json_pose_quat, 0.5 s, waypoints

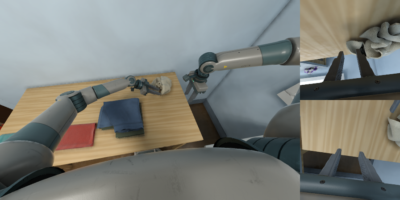R 451 -316 982, 0 1 -100, 100 1 0, 50. L 610 -155 863, -2 -81 -59, 100 -2 0, 35. Base. Head -9 57. Camera 125 -12 1523, 53 -8 -84, -15 -99 0
{"right": {"position": [0.451, -0.316, 0.982], "rotation": [0.003, -0.705, -0.709, -0.001], "gripper": 0.050}, "left": {"position": [0.610, -0.155, 0.863], "rotation": [0.318, 0.636, 0.624, -0.324], "gripper": 0.035}, "base": [0.000, 0.000, 0.000], "head": [-0.151, 1.001]}

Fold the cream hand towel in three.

{"right": {"position": [0.452, -0.316, 0.982]}, "left": {"position": [0.608, -0.195, 0.833]}}
